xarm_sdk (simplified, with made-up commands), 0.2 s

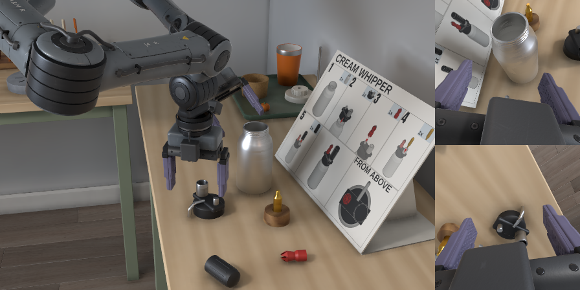R 427 -240 953, 1 2 -100, -98 22 0, 94. L 514 0 985, 53 -64 -56, -85 -36 -38, 94. Base. Camera 492 -1244 1549, -2 89 -45, 100 2 0
right.set_servo_cartesian([427.1, -240.0, 953.4, -179.8, 1.4, -102.6])
right.set_gripper_position(850)
left.set_servo_cartesian([514.2, 0.3, 985.2, -145.5, -47.4, -93.6])
left.set_gripper_position(850)
base.move(0.0, 0.0, 0.0)

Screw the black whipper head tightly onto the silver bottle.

right.set_servo_cartesian([442.9, -189.3, 947.4, -179.6, -0.1, -93.1])
left.set_servo_cartesian([501.6, -3.6, 957.0, -165.1, -62.0, -65.9])
base.move(0.0, 0.1, 0.0)
